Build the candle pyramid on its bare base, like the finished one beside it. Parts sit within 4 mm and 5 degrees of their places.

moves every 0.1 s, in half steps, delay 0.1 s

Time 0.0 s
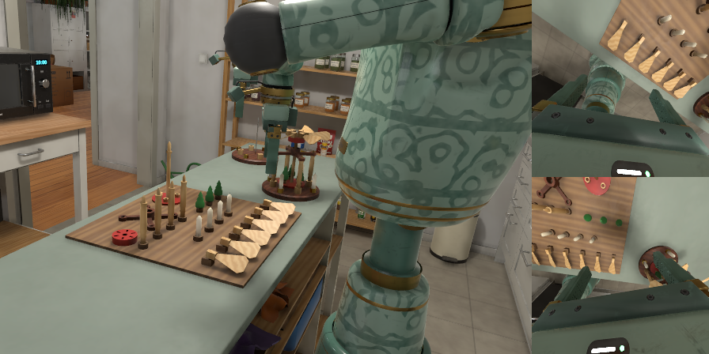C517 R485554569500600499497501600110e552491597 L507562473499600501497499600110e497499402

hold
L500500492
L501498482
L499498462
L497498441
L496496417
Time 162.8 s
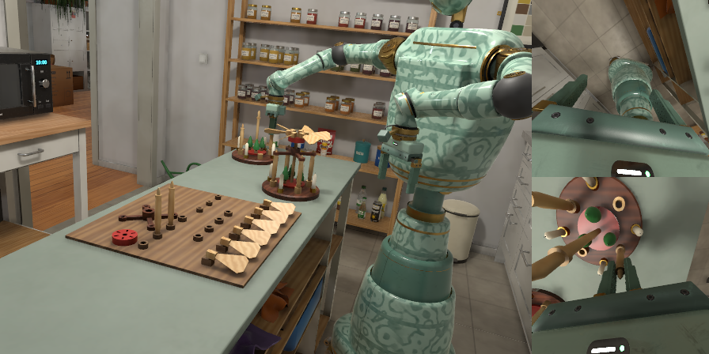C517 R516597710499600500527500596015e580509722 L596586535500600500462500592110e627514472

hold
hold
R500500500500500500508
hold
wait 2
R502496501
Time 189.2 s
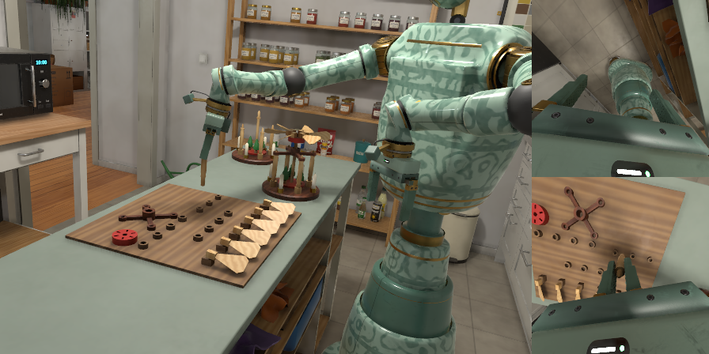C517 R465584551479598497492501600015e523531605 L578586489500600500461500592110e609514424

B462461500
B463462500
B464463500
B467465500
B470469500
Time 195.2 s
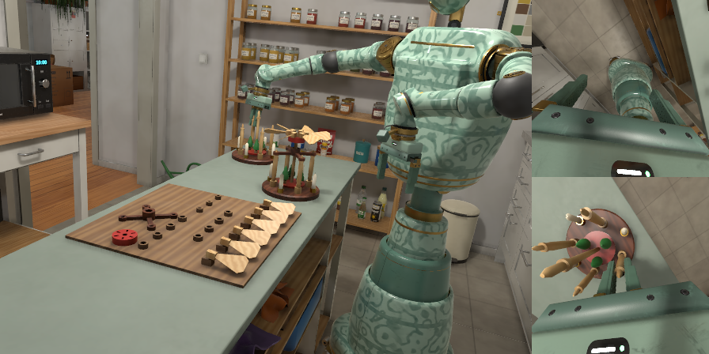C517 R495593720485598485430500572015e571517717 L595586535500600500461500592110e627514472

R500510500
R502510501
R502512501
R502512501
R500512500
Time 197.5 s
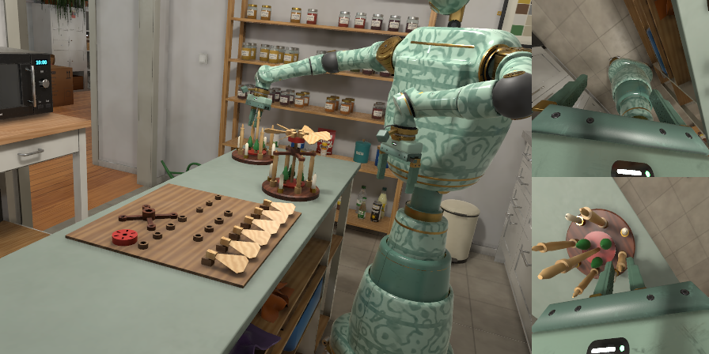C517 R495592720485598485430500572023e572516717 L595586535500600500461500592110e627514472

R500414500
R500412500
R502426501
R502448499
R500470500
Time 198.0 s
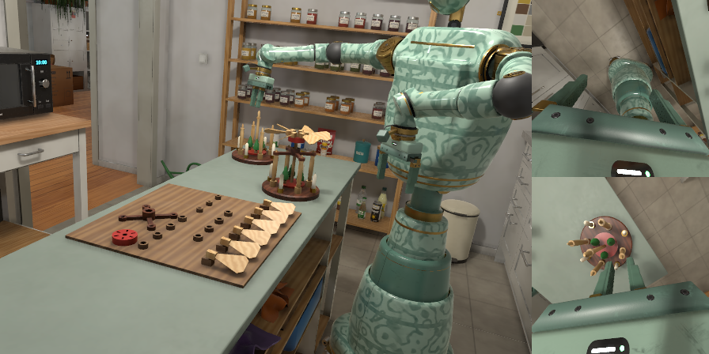C517 R495570720485598485430500571023e575507720 L595586535500600500461500592110e627514472

hold
R500498500
hold
hold
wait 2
R502500501
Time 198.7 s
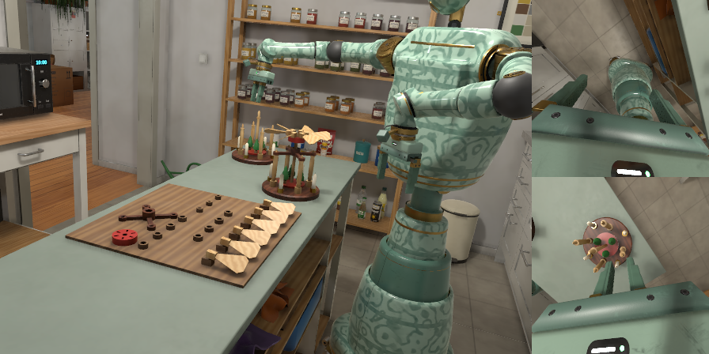C517 R495567720485598485430500571023e575507720 L595586535500600500461500592110e627514472

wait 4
B502502500
B504505500
B507507500
B509509500
B512512500
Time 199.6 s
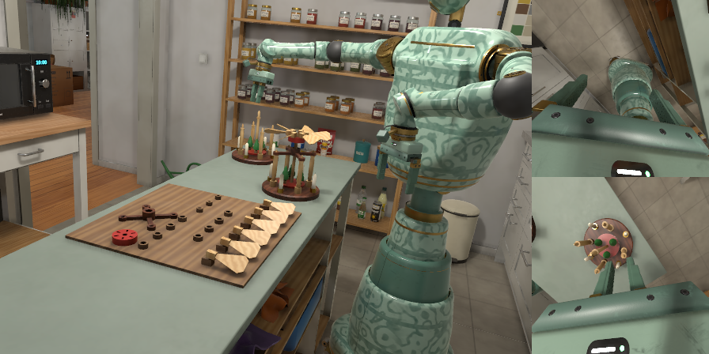C517 R494567718485598485430500571023e575506718 L594586533500600500461500592110e627514470

B514515500
B516517500
B517518500
B519520500
R500500500 B522523500
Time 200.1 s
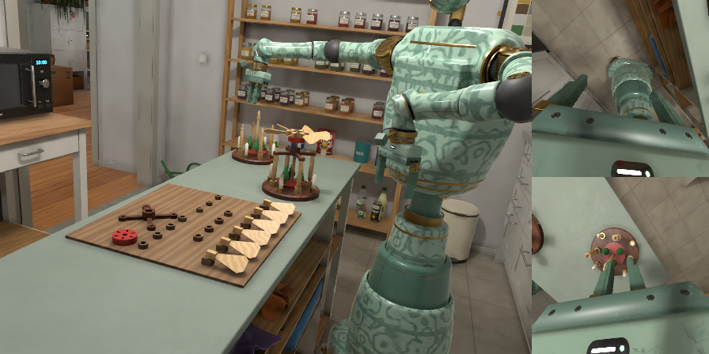C517 R491567708485598485430500571023e571506708 L591586522500600500461500592110e623514460

B524525500
B525526500
B527528500
B528530500
B530531500
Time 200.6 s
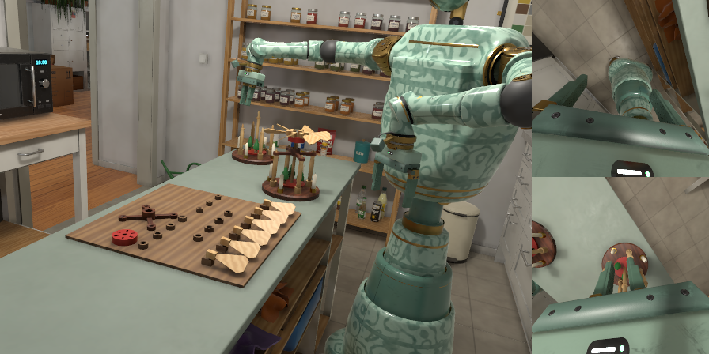C517 R484567691485598485430500571023e564507692 L584586506500600500461500592110e617514443

B531532500
B532534500
B533535500
B534535500
B534536500
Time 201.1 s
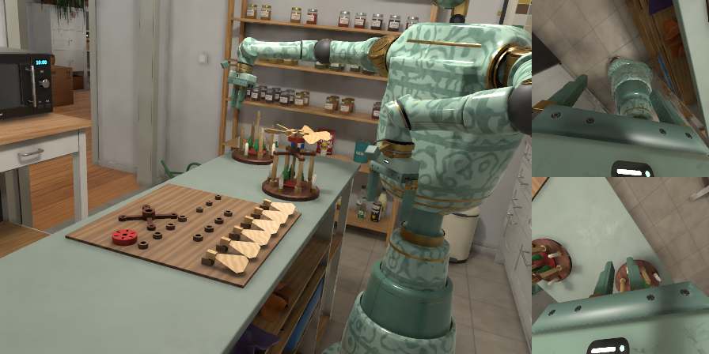C517 R476567669485598485430500571023e556507669 L576586484500600500461500592110e608514421

B535537500
B535537500
B535537500
B535537500
B536537500
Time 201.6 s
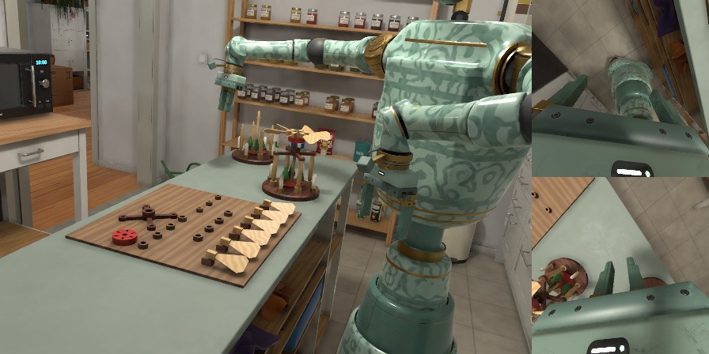C517 R467567644485598485430500571023e547507645 L567586459500600500461500592110e599514396

B536537500
B535537500
B534536500
B533535500
B532534500
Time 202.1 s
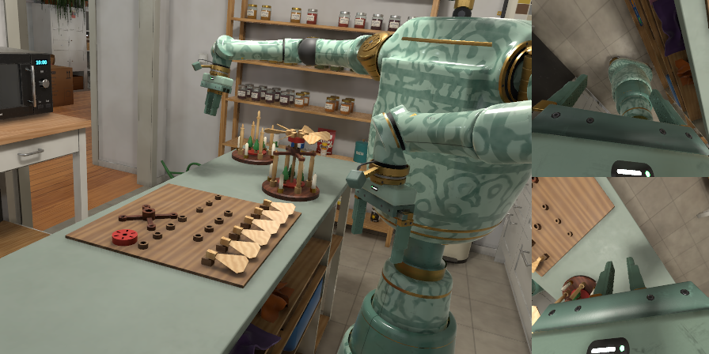C517 R457567619485598485430500571023e538507620 L558586434500600500461500592110e590514371

B531533500
B530532500
B529530500
B528528500
B526527500
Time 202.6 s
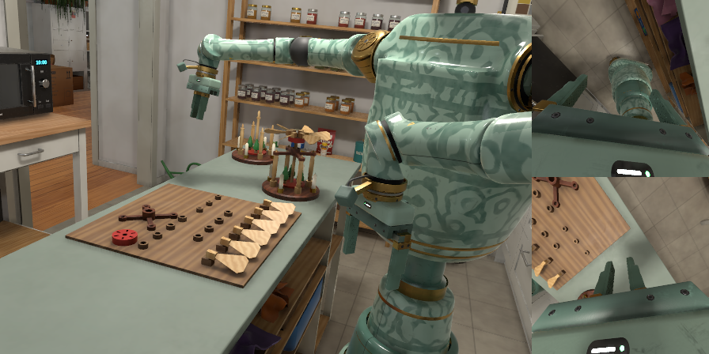C517 R449567597485598485430500571023e530507598 L550586412500600500461500592110e582514350

B524526500
B522524500
B521521500
B519519500
B517517500
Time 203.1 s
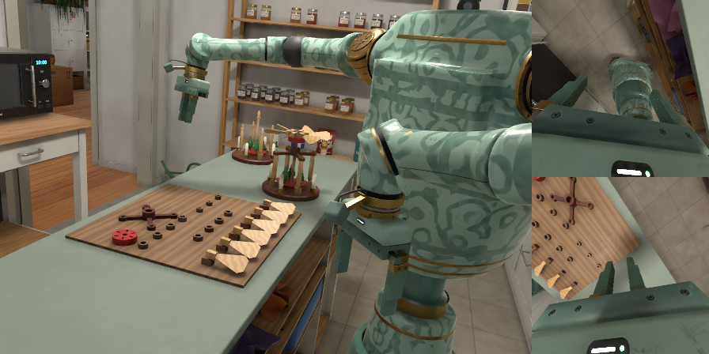C517 R443566581485598485430500571023e524507581 L543586395500600500461500592110e576514333

B514515500
B512513500
B510511500
B508508500
B505506500
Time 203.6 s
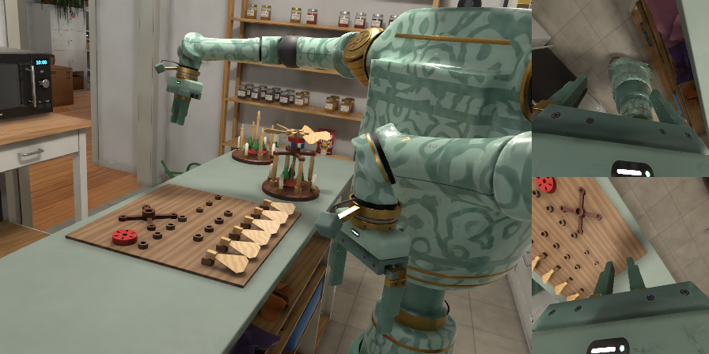C517 R440567571485598485430500571023e520507572 L540586386500600500461500592110e572514323

hold
hold
hold
hold
hold
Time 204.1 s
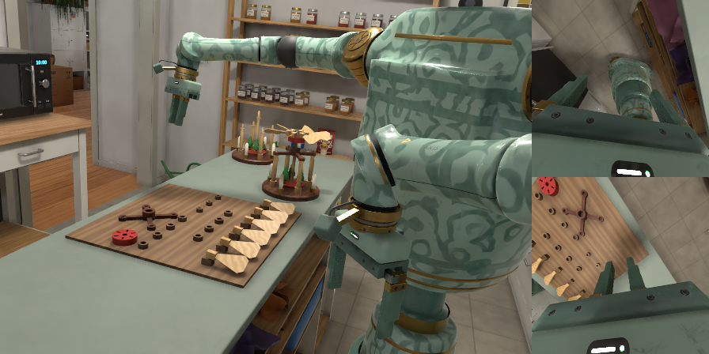C517 R439567569485598485430500571023e519507570 L539586384500600500461500592110e571514321

hold
hold
hold
R500496494500498500500
R500498485501496498500
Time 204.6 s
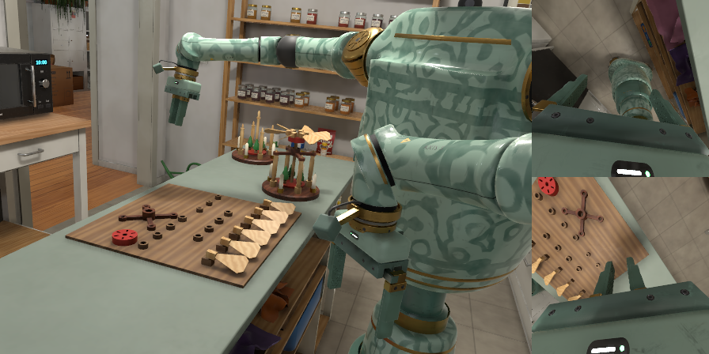C517 R439567569485598485430500571023e519507570 L539586384500600500461500592110e571514321

R500514471503492497500
R499536456505486497500
R497560441506480495500
R496576430506478493508
R498582424508476494500
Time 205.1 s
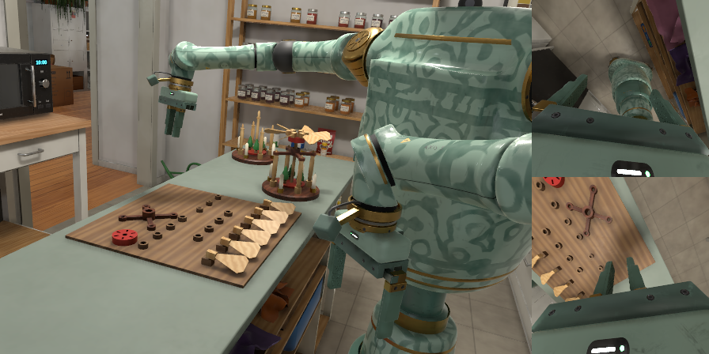C517 R438575559490599487422501563026e517510568 L539586384500600500461500592110e571514321

R496582424510476495514
R493578421510474495500
R487572417509474497500
R484568414509474497500
R485568416509474497500
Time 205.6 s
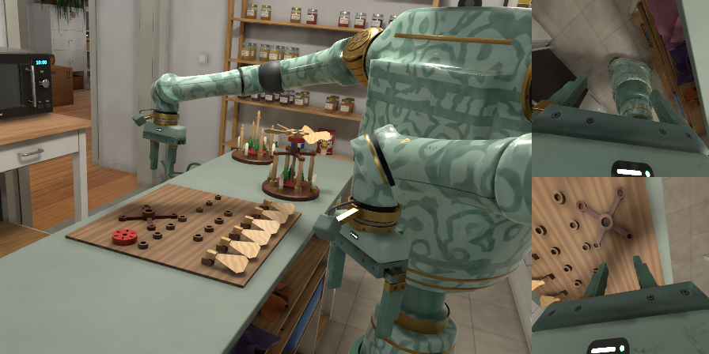C517 R436596538497600493410500543045e508524559 L539586384500600500461500592110e571514321

R485564425509476497500
R489560438509480498500
R493546460506488500500
R498534480502494501500
R500516494500498500500
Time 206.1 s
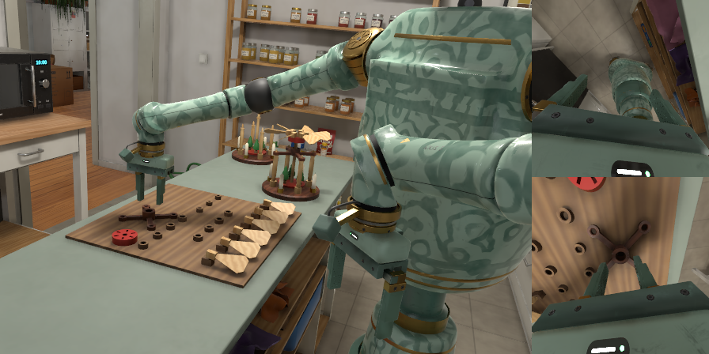C517 R433611522500600500404500528045e500536544 L539586384500600500461500592110e571514321

R500506500
hold
hold
hold
Re494484505
Re489472507
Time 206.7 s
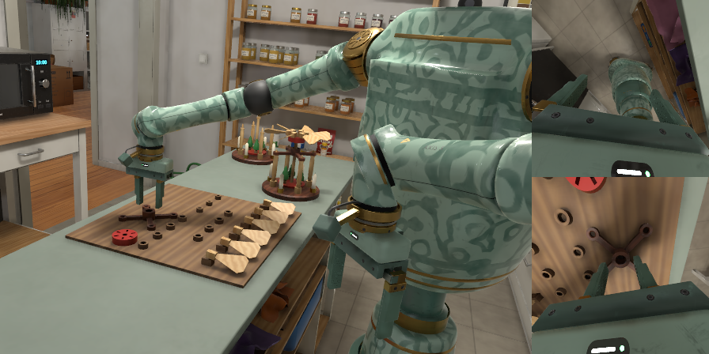C517 R433613522500600500404500527045e500537542 L539586384500600500461500592110e571514321

Re488468507
Re489470503
R502498501e489470501
Re489472501
Re488474498
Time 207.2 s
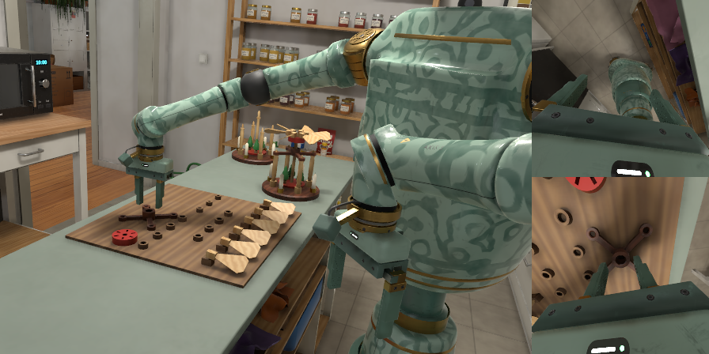C517 R433612522500600500404500527045e497530543 L539586384500600500461500592110e571514321

Re489474497
Re489476497
hold
hold
hold
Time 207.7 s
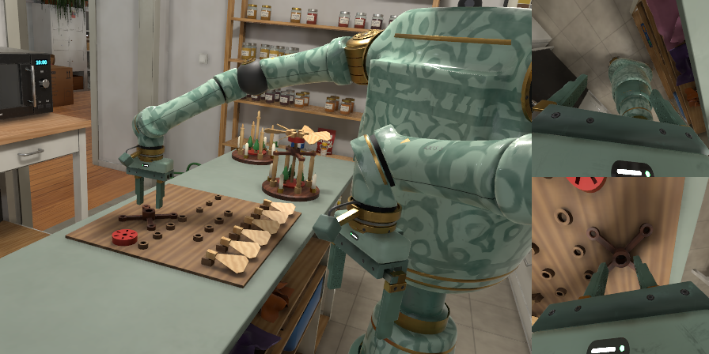C517 R433612522500600500404500527045e494524543 L539587384500600500461500592110e571514321

hold
R500512500
R498524499
R498530499
R498528499
R500520500
